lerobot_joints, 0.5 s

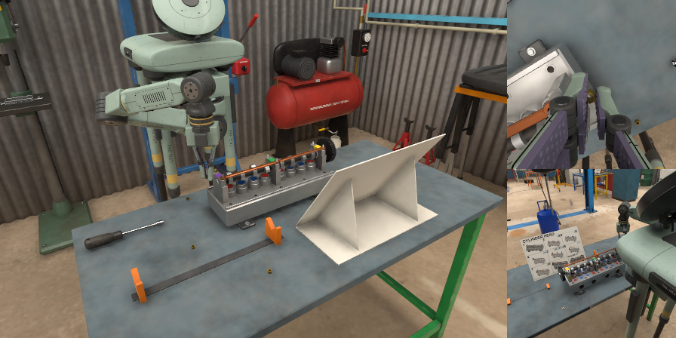R joints 89 110 -63 116 -60 104 -113, 562 -157 193, 0 -1 -100, -52 -86 0, 6. Torso joints 602. Base. Camera 1372 -467 652, -77 44 -47, 51 86 -3
{"j1.pos": 88.9, "j2.pos": 109.6, "j3.pos": -62.9, "j4.pos": 116.2, "j5.pos": -59.9, "j6.pos": 103.9, "j7.pos": -113.2, "grip.pos": 5, "t1.pos": 601.5, "forward.pos": 0.0, "left.pos": 0.0, "turn_left.pos": 0.0}

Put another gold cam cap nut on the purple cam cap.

{"j1.pos": 82.6, "j2.pos": 108.8, "j3.pos": -59.2, "j4.pos": 117.4, "j5.pos": -58.3, "j6.pos": 106.6, "j7.pos": -140.2, "grip.pos": 4, "t1.pos": 601.8, "forward.pos": 0.0, "left.pos": 0.0, "turn_left.pos": 0.0}
